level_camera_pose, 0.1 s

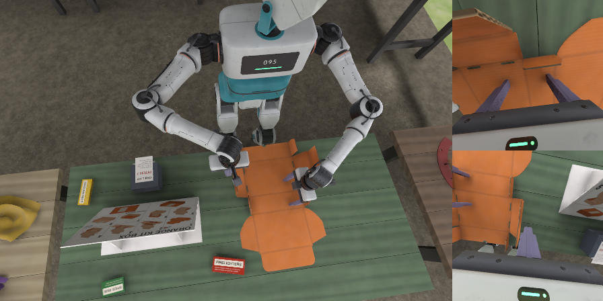R 19 878 238, 0 100 0, -99 0 -14, 0. L 299 1037 192, -16 99 -3, 15 0 -99, 100. Base. Camera 1053, 1 94 35, 100 -1 0
R505720310500600500401500486000 L575759298484599497515500401100 B500500500

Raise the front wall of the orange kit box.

R505720309 L574761298483599497515500401100
